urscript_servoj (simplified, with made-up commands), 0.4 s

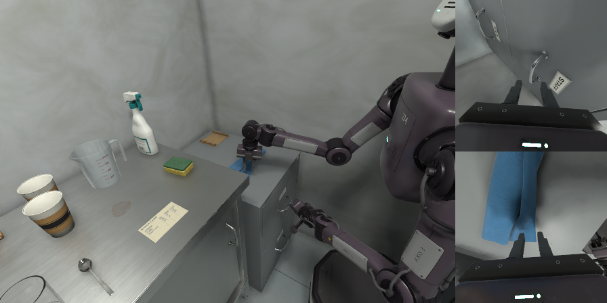R joints 33 -5 -8 74 7 -102 -98, 613 -143 752, 8 4 -100, -98 -19 -8, 26. L joints 1 12 -53 81 -8 -16 -54, 389 -134 565, 44 -68 -58, 69 -15 71, 40. Torso joints 616. Base. Camera 329 652 1401, 37 -76 -54, -92 -38 -9
right: servoj([0.5693, -0.0851, -0.1329, 1.2947, 0.1155, -1.7856, -1.7138])
right: rq_move(194)
left: servoj([0.0211, 0.2102, -0.9262, 1.4065, -0.1334, -0.2848, -0.9342])
left: rq_move(163)
set_torso([0.616])
set_base([0.000, 0.000, 0.0000])

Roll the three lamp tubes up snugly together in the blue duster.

right: servoj([0.5771, -0.0809, -0.1639, 1.2058, 0.1316, -1.7450, -1.6597])
right: rq_move(208)
set_base([0.000, 0.000, 0.0001])
